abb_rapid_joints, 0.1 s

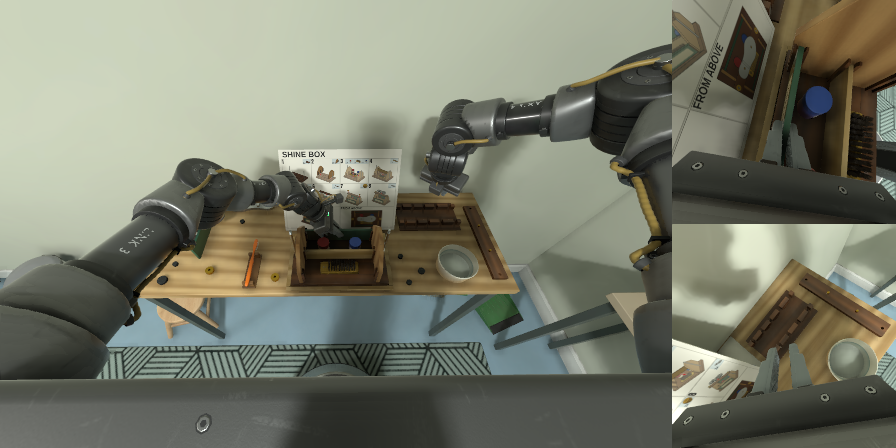R joints 101 25 -126 91 -67 -19 16, 637 -321 1044, 38 -32 -87, -64 -77 0, 16. L joints 75 1 -128 50 -20 27 -112, 607 -17 866, 0 -54 -84, -100 0 0, 7. Torso joints 872. Base. Camera 124 -1 1564, 60 -1 -80, -1 -100 0
T_ROB_R: MoveAbsJ [101.3,25.0,-126.1,90.6,-66.6,-18.9,15.9], vmax, fine, tool0;
T_ROB_R: g_MoveTo 16.0;
T_ROB_L: MoveAbsJ [74.9,1.0,-128.1,49.6,-19.6,26.6,-112.0], vmax, fine, tool0;
T_ROB_L: g_MoveTo 7.4;
Set_torso [872.4];
Set_base [0.0,0.0,0.0];

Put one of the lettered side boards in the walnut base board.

T_ROB_R: MoveAbsJ [101.2,24.9,-126.1,90.3,-66.5,-18.8,15.6], vmax, fine, tool0;
T_ROB_L: MoveAbsJ [74.5,0.8,-128.2,48.8,-19.5,26.8,-112.1], vmax, fine, tool0;
T_ROB_L: g_MoveTo 0.0;
Set_base [0.1,0.0,0.0];
